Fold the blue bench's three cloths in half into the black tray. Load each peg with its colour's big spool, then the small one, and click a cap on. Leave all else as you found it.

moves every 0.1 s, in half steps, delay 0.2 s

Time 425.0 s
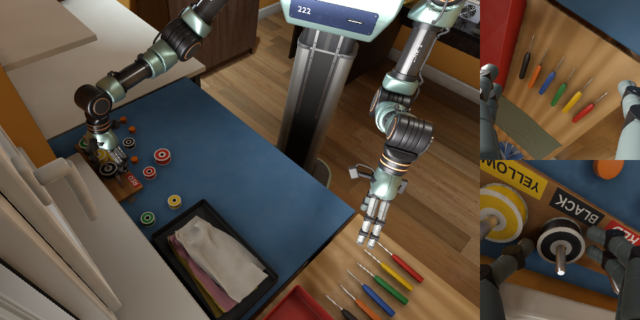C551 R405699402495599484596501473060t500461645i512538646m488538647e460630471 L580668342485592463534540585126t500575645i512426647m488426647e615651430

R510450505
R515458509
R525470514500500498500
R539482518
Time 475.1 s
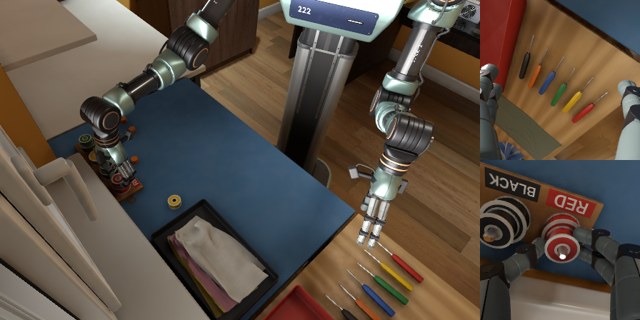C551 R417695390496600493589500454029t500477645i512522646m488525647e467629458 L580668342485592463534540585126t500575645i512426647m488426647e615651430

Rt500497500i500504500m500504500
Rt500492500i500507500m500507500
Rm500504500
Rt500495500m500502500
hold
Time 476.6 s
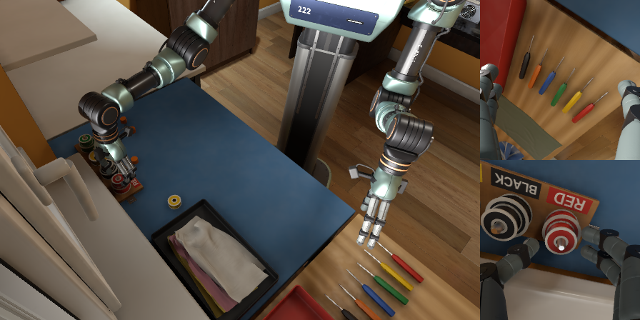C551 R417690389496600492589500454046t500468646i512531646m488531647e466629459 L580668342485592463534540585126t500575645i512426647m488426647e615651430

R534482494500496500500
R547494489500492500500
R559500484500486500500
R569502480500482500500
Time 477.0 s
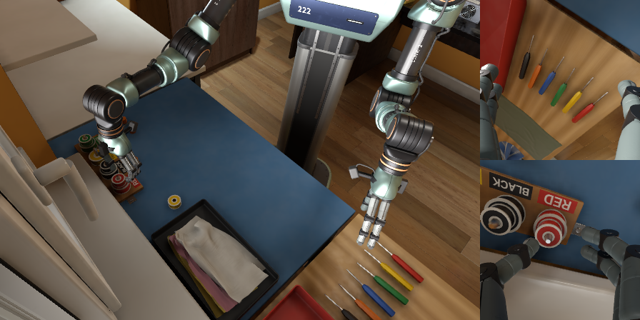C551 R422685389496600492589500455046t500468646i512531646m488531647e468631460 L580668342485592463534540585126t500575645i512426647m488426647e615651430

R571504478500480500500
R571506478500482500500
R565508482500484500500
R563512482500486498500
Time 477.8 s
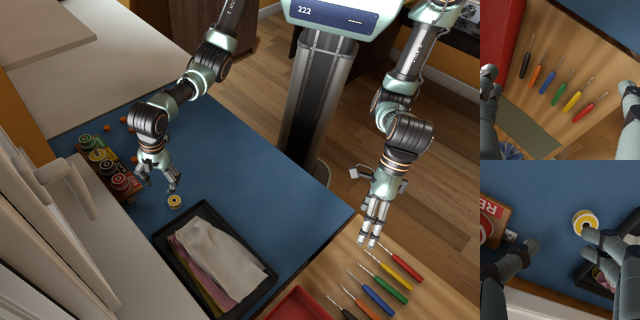C551 R450690380498600492598500478046t500468646i512531646m488531647e484639457 L580668342485592463534540585126t500575645i512426647m488426647e615651430

R526510494
R512504499498498500500
R504498500
hold
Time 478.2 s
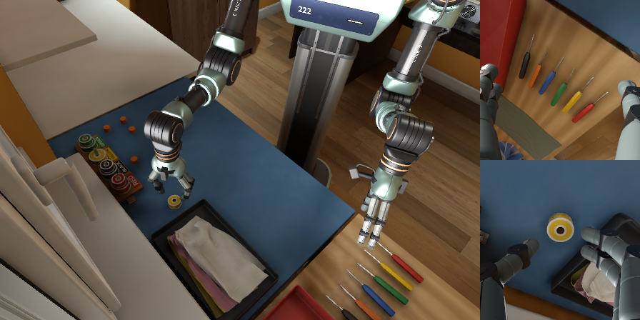C551 R458693377499600492599500483046t500468646i512531646m488531647e490640455 L580668342485592463534540585126t500575645i512426647m488426647e615651430

hold
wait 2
R500500502
hold
hold
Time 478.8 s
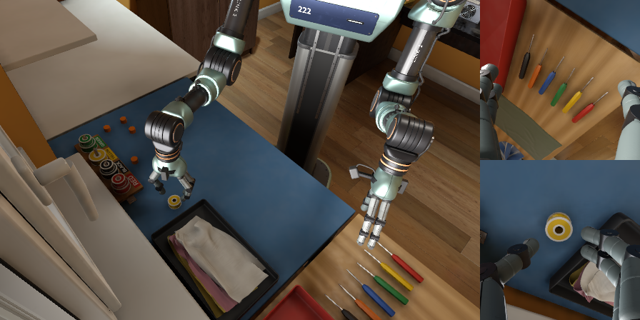C551 R458693377499600491599500483046t500468646i512531646m488531647e491641455 L580668342485592463534540585126t500575645i512426647m488426647e615651430

R500498502
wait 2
R500500502
R500504502
R502512502
R502516502
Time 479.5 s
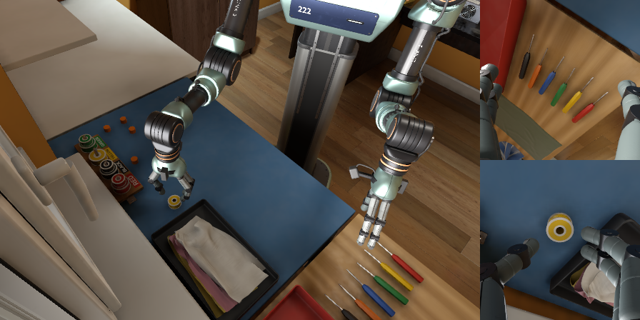C551 R458694377499600491599500483046t500468646i512531646m488531647e490641455 L580668342485591463534540585126t500575645i512426647m488426647e615651430

R502520502
R500520504
R500520504
R500518502
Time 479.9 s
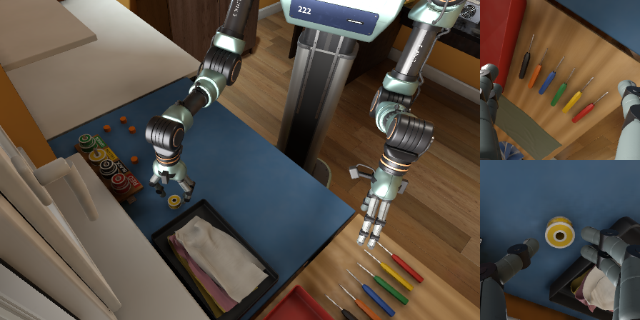C551 R458698377499600491599500483046t500468646i512531646m488531647e491641456 L580668342485591463534540585126t500575645i512426647m488426647e615651430

R500518502
R500518502
R502514502
R502506502
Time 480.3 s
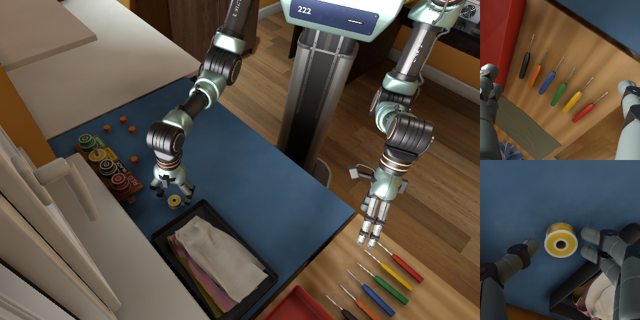C551 R458702377499600491599500483046t500468646i512531646m488531647e491641456 L580668342485591463534540585126t500575645i512426647m488426647e615651430

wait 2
R500498502
hold
Rt500505500i500496500m500495500
Rt500506500i500495500
Rt500506500m500495500
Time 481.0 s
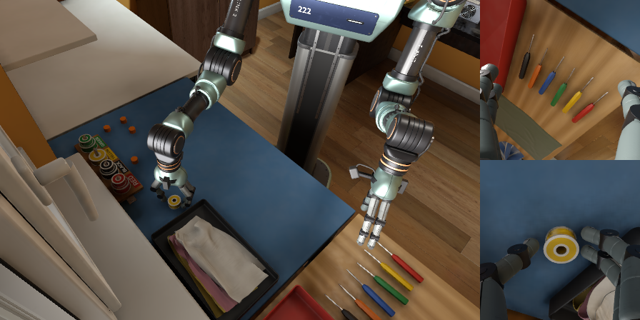C551 R458704378499600491599500483046t500468646i512531646m488531647e491641456 L580668342485592463534540585126t500575645i512426647m488426647e615651430

Rt500506500i500495500m500494500
Rt500506500i500495500m500495500
Rt500506500i500495500m500494500
Rt500501499i500495500m500500499
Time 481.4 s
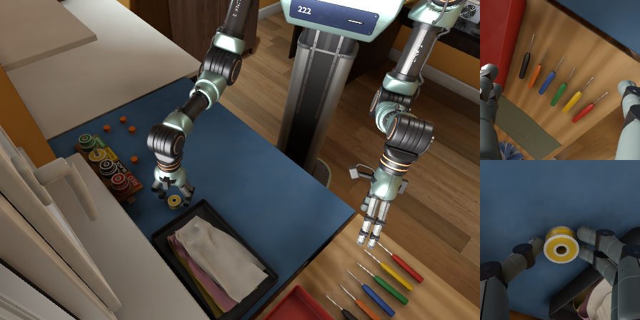C551 R458704378499600491599500483034t500474646i512526646m488526647e491641456 L580668342485592463534540585126t500575645i512426647m488426647e615651430

Rt500503499i500499500m500498499
Rt500509497i500496499m500493498
Rt500515495i500492497m500489497
Rm500489497
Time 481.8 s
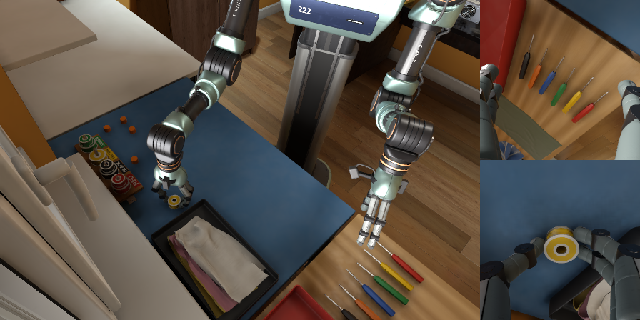C551 R458704378499600491599500483031t500475646i512523647m488525647e491641456 L580668342485591463534540585126t500575645i512426647m488426647e615651430

Rm500489497
hold
hold
R502492502
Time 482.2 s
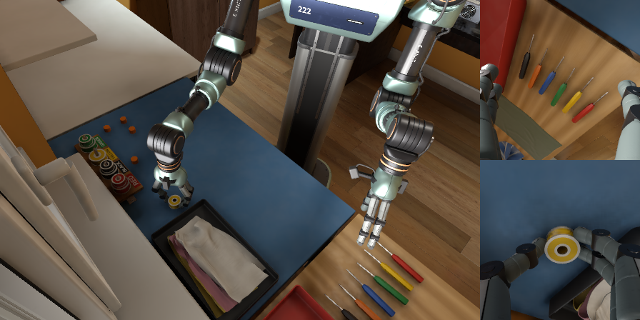C551 R458704378499600491599500483029t500478645i512522646m488525647e491641456 L580668342485592463534540585126t500575645i512426647m488426647e615651430

R502484502
R500472502
R498462504
R494456508
R487456511
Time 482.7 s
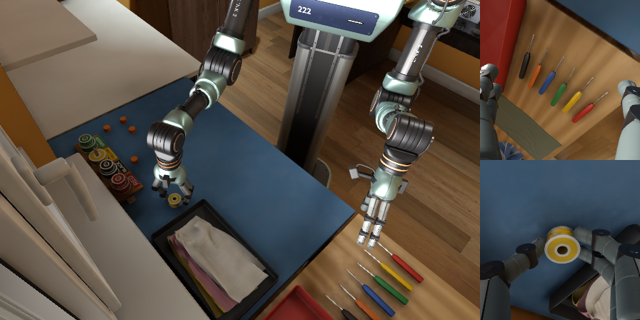C551 R458701378499600491599500483029t500478645i512522646m488525647e491641456 L580668342485592463534540585126t500575645i512426647m488426647e615651430

R470458524
R452458537500502500500
R439462546
R435470548500502500500
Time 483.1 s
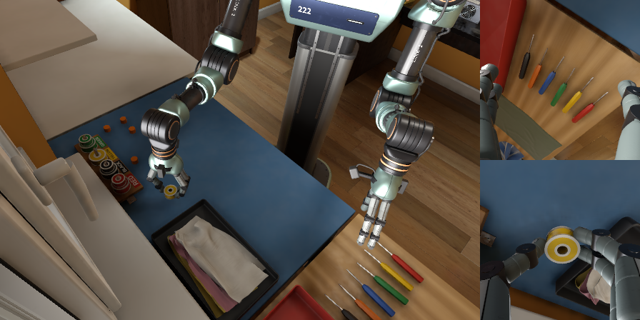C551 R454692380499600491599500483029t500478645i512522646m488525647e488641458 L580668342485592463534540585126t500575645i512426647m488426647e615651430

R433478550502504500500
R437486550
R437490550500502500500
R435490552500504500500
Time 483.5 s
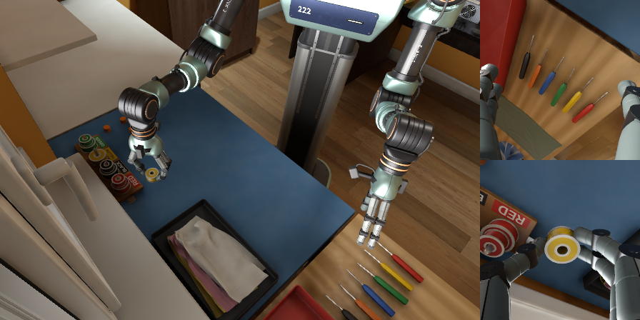C551 R440686390498600491598500481029t500478645i512522646m488525647e477640466 L580668342485591463534540585126t500575645i512426647m488426647e615651430

R435490552500504500500
R435492552500504500500
R437494548
R441494544500504500500
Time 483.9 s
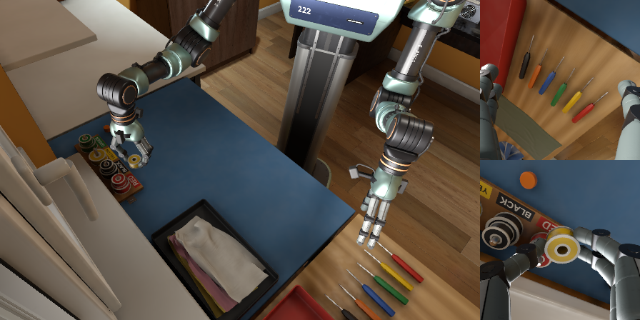C551 R426684401498600492598500479029t500478645i512522646m488525647e466636474 L580668342485591463534540585126t500575645i512426647m488426647e615651430

R447496539
R450496533
R450496529500502502500
R450498525
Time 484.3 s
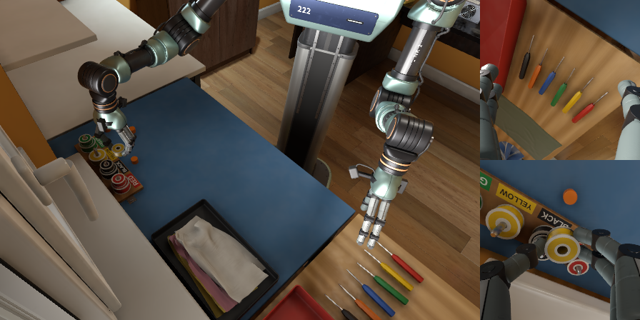C551 R413684410498600492597500477029t500478645i512522646m488525647e458631481 L580668342485591463534540585126t500575645i512426647m488426647e615651430

R452498523498502500500
R455498519
R459498513
R468500506
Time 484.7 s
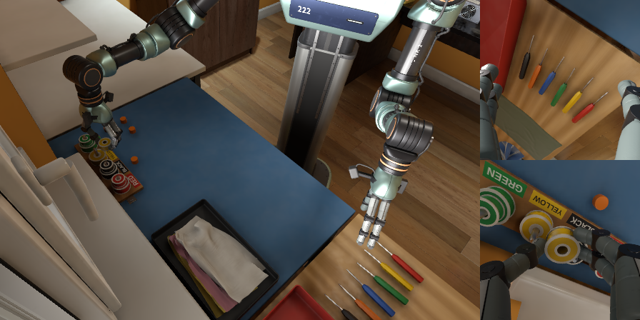C551 R402684415498600491597499475029t500478645i512522646m488525647e454627482 L580668342485591463534540585126t500575645i512426647m488426647e615651430

R478502499
R486502493
R492502494
R498500496
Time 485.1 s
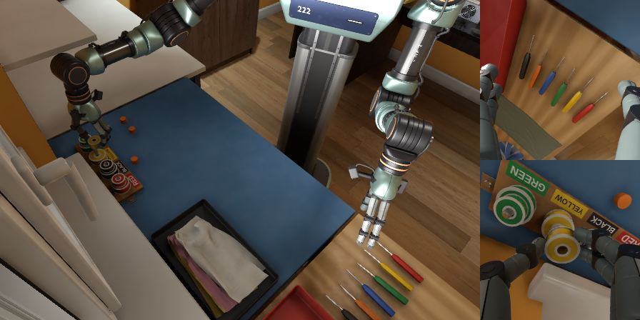C551 R394685417499600491597499475029t500478645i512522646m488525647e451624478 L579668342485591463534540585126t500575645i512426647m488426647e615651430

Rt500512496i500491497
hold
hold
hold
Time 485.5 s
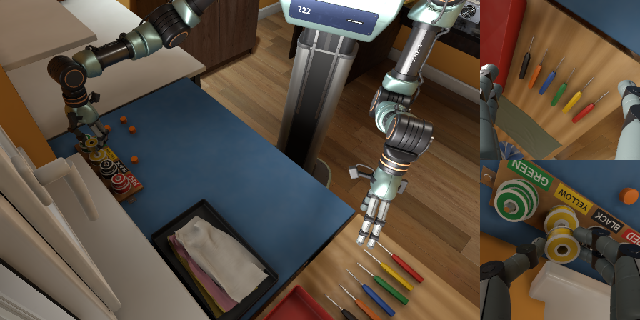C551 R393686415498600491597499475029t500478645i512522646m488525647e452623476 L580668342485591463534540585126t500575645i512426647m488426647e615651430

hold
hold
R504496502
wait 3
R502498500
R502500500
R504502500
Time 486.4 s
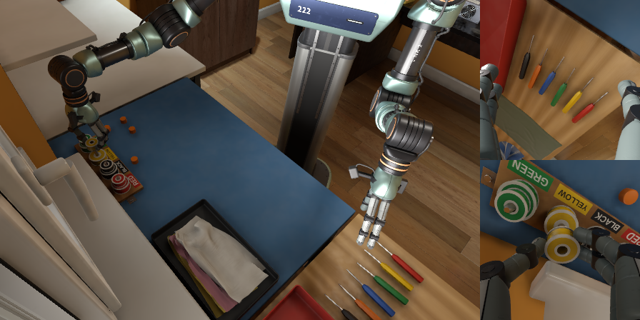C551 R393686416498600491597499475029t500478645i512522646m488525647e452623476 L580668342485592463534540585126t500575645i512426647m488426647e615651430

R504504500
R502506502
R502506502
R504506500
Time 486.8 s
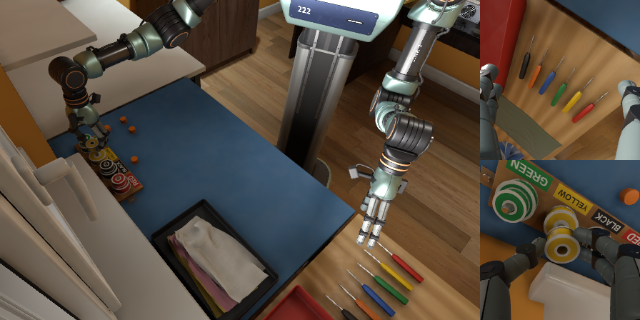C551 R393687415498600491597499475029t500478645i512522646m488525647e452623476 L580668342485592463534540585126t500575645i512426647m488426647e615651430

R504504500
R502502500
R502502502
hold
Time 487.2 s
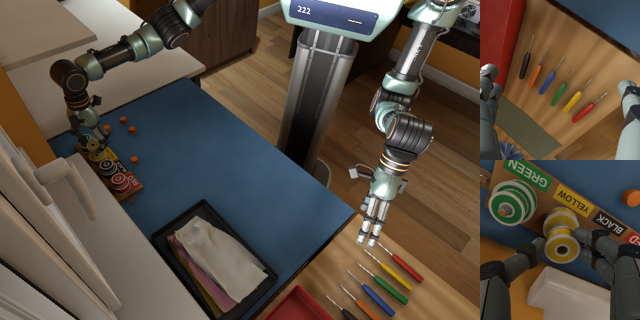C551 R393689415498600491597499475029t500478645i512522646m488525647e452623475 L580668342485592463534540585126t500575645i512426647m488426647e615651430

hold
hold
R504498500
R504504500
R502510502
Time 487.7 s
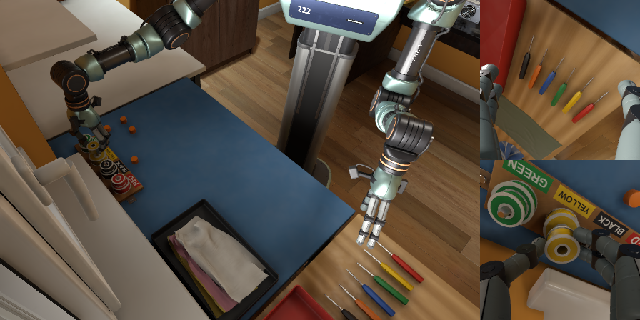C551 R393689416498600491597499475029t500478645i512522646m488525647e452623475 L580668342485592463534540585126t500575645i512426647m488426647e615651430

R502514502
R502516500
R504516500
R502510502
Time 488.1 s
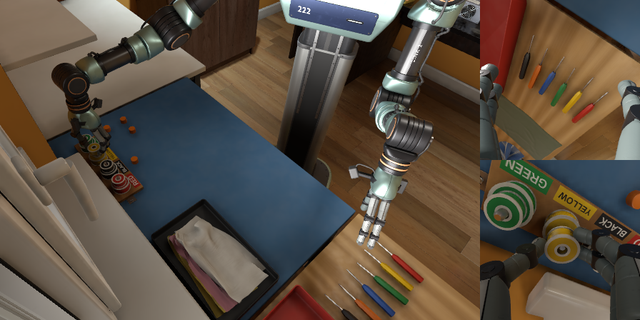C551 R393692416498600491597499475029t500478645i512522646m488525647e453624474 L580668342485592463534540585126t500575645i512426647m488426647e615651430

R502506502
hold
hold
hold
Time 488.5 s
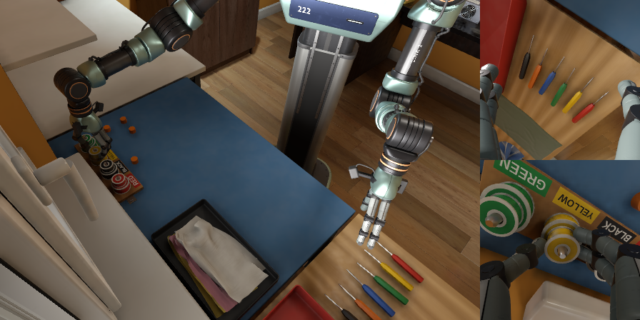C551 R393695415498600491597499475029t500478645i512522646m488525647e453624473 L580668342485592463534540585126t500575645i512426647m488426647e615651430

Rt500506499i500495499m500494499
Rt500499500i500499500m500499500
Rt500499500i500502500m500502500
Rt500498500i500503500m500503500
Rt500497500i500504500m500504500
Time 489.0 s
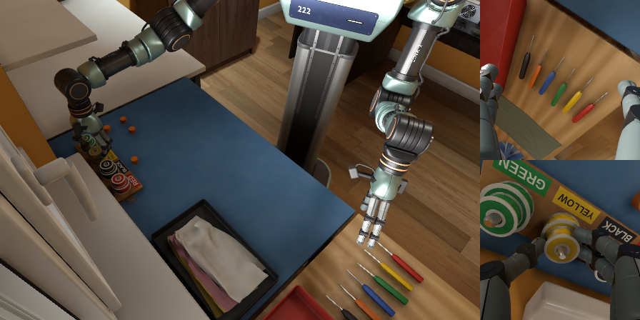C551 R393695415498600491597499475031t500476646i512523646m488525647e453624473 L580668342485592463534540585126t500575645i512426647m488426647e615651430

Rt500492500i500507500m500507500
Rm500504499
Rt500495499i500504500
hold
hold
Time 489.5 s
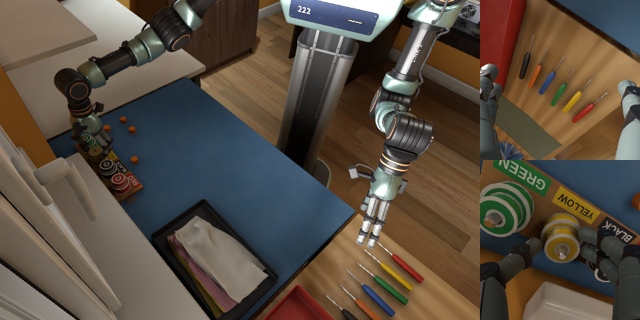C551 R393695415498600491597499475044t500469646i512529646m488531647e453624473 L580668342485592463534540585126t500575645i512426647m488426647e615651430

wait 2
R504494502
R504488502
R502478502
R502470502
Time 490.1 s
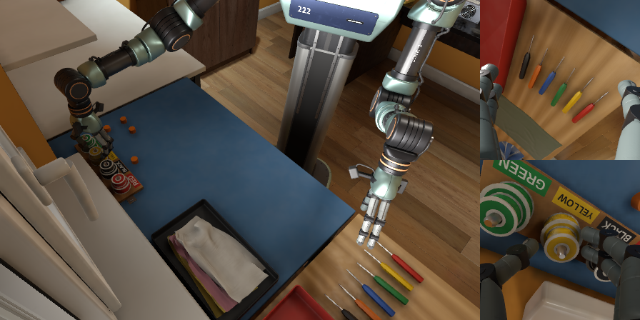C551 R393695415498600491597499475046t500467645i512530646m488531646e453624473 L580668342485592463534540585126t500575645i512426647m488426647e615651430

R506464504
R509462509
R517470519500504500500
R524482530500508500500
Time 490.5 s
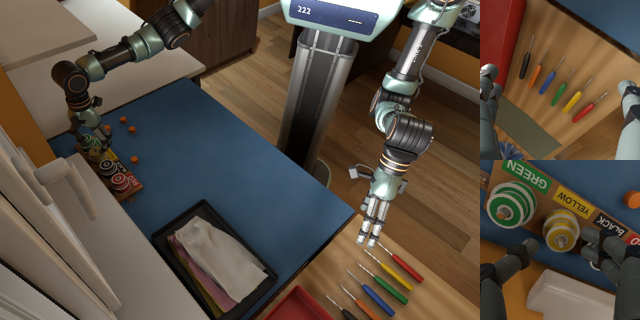C551 R393689416498600491597500475046t500467645i512530646m488531646e452624476 L580668342485592463534540585126t500575645i512426647m488426647e615651430

R531498544500516500500
R537506554500526500500
R533514554500528498500
R523520548502526498500
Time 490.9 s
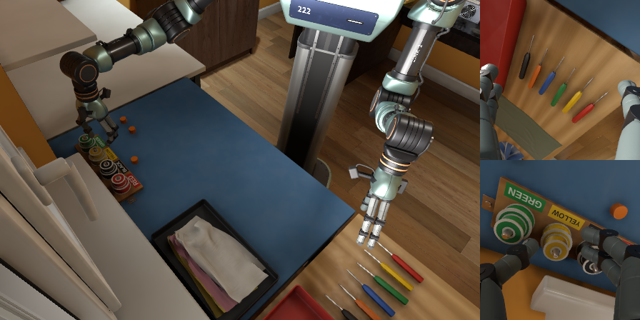C551 R399686423497600491594500467046t500467645i512531646m488531646e452626487 L580668342485592463534540585126t500575645i512426647m488426647e615651430

R512528539502522498500
R504532534502518498500
R496534534502516498500
R492528534500514500500
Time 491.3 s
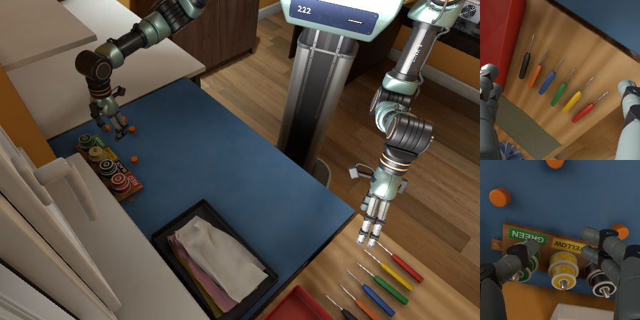C551 R402692433496600493587500450046t500467645i512531646m488531646e452626500 L580668342485592463534540585126t500575645i512426647m488426647e615651430

R486522535500512500500
R482516537500512500500
R478510533500510500500
R478506533500508500500
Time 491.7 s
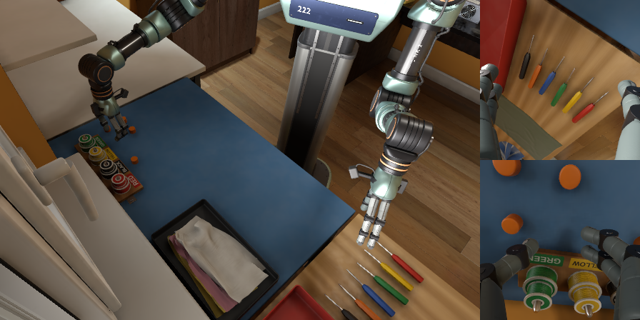C551 R400698440496600494581500441046t500467645i512531646m488531646e452626503 L580668342485591463534540585126t500575645i512426647m488426647e615651430

R478502531
R478500529500502502500
R478500529500502502500
R480498527500502500500
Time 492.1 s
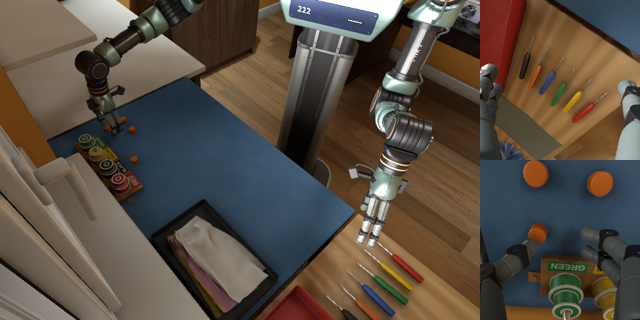C551 R394700446496600494578500438046t500467645i512531646m488531646e451624506 L579668342485592463534540585126t500575645i512426647m488426647e615651430

R487496519500502500500
R493496510
R498498506
hold
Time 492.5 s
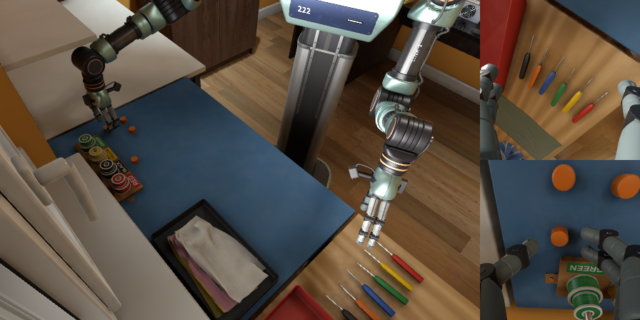C551 R390700451496600494577500436046t500467645i512531646m488531646e449621507 L579668342485591463534540585126t500575645i512426647m488426647e615651430

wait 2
R502498500t500504500i500496500m500496500
R504500500
R504506500t500504500i500496500
R502510502t500501500i500499500m500500501
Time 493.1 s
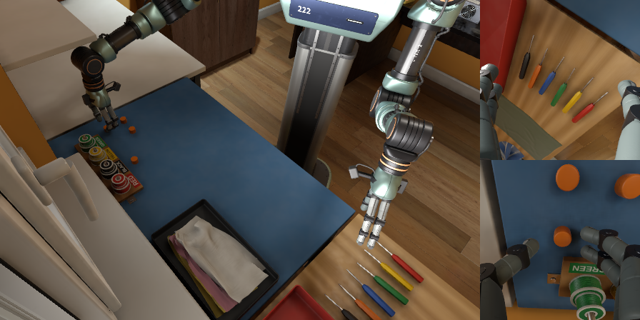C551 R390700451496600495577500436043t500469645i512529646m488530646e449621507 L580668342485591463534540585126t500575645i512426647m488426647e615651430

R502512502t500506499i500495499m500496500
R502510502t500502500i500499500m500499500
R502506502t500508499i500494499m500494499
R502502502t500499501i500501501m500499500
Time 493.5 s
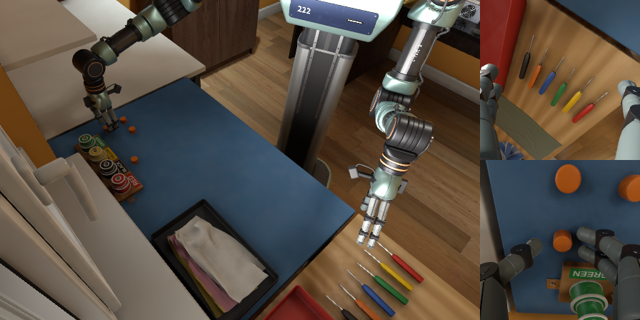C551 R390703451496600494577500436036t500473645i512525646m488527646e450623506 L580668342485592463534540585126t500575645i512426647m488426647e615651430

hold
hold
hold
Rt500504500i500495500m500497500
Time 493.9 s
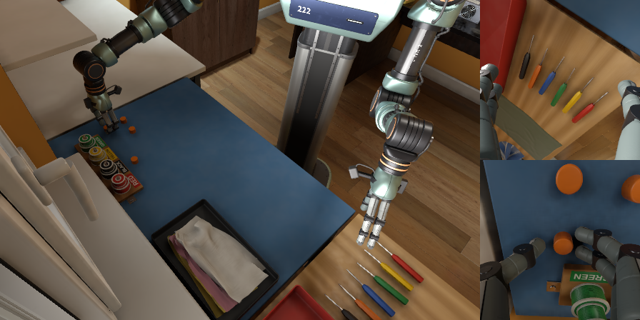C551 R390704451496600494577500436034t500474646i512525647m488525646e450623505 L580668342485591463534540585126t500575645i512426647m488426647e615651430

Rt500505500m500496500
Rt500505500i500494500m500496500
Rt500505500i500494500m500496500
Rt500505500i500495500m500496500
Rt500505500i500494500m500496500
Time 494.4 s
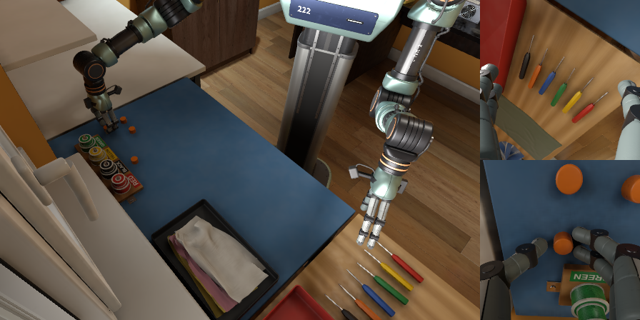C551 R390704452496600494577500436026t500478646i512521647m488522646e450623505 L580668342485592463534540585126t500575645i512426647m488426647e615651430

Rt500505500i500494500m500496500
Rt500505500i500494500m500496500
Rt500501500i500494500m500496501
Rt500505498i500496498m500497499
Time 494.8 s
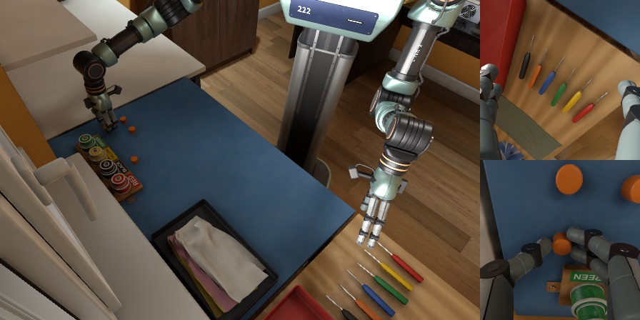C551 R390704452496600494577500436016t500483646i512515647m488518646e450623505 L580668342485592463534540585126t500575645i512426647m488426647e615651430

Rt500515493i500489495m500490496
Rt500525487i500483491m500483492
Rt500526486i500482491m500481491
Ri500482491m500480491
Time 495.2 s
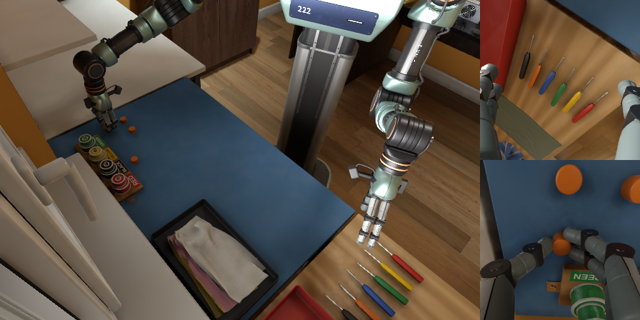C551 R390704452496600495577500436012t500485645i512511647m488516647e450623505 L580668342485591463534540585126t500575645i512426647m488426647e615651430

Rt500523488i500482492m500479491
Ri500483492
Ri500487494m500478490
Rt500521489i500488495m500480492
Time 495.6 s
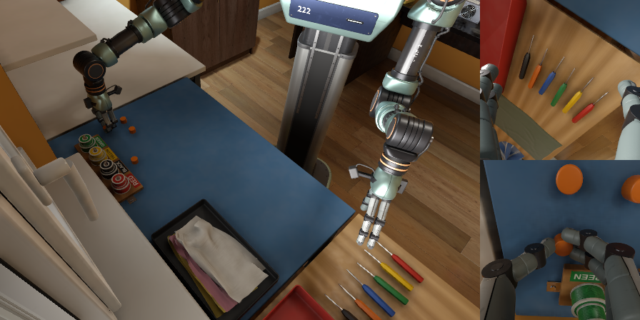C551 R390704452496600494577500436007t500488644i512508645m488517646e450623505 L580668342485591463534540585126t500575645i512426647m488426647e615651430

R502494500t500519491i500490496m500482493
R504492500t500518491i500491496m500483493
R504486498t500517492i500492496m500482492
R506482496t500516493i500492497
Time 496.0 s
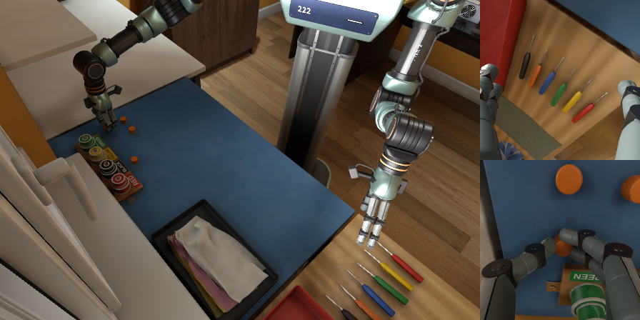C551 R390704451496600494577500436007t500488644i512508645m488517647e450623505 L580668342485591463534540585126t500575645i512426647m488426647e615651430

R513484489t500515493m500482493
R519490481500498500500i500493497m500483493
R528492472500496500500
R532492464500494500500t500515493
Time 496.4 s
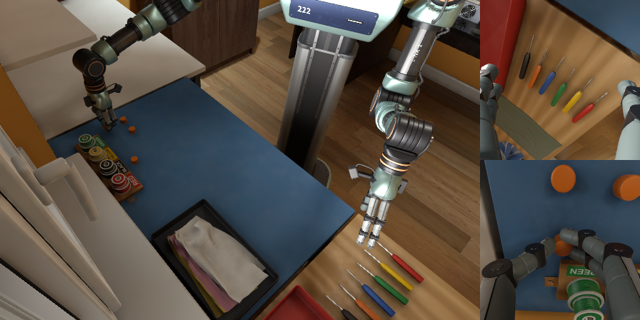C551 R391701450496600495577500436008t500487644i512508645m488517646e450622506 L580668342485591463534540585126t500575645i512426647m488426647e615651430

R533490460500494500500
R533484458500494500500i500494497
R528476462500494500500
R529468460500492500500
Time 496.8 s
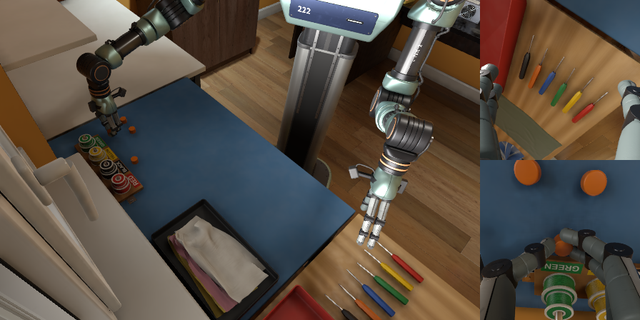C551 R397700443496600494579500439008t500487644i512508645m488517646e452625504 L580668342485592463534540585126t500575645i512426647m488426647e615651430

R519462459500492500500
R510458461500492500500
R500454460500492500500
R492454459498492500500
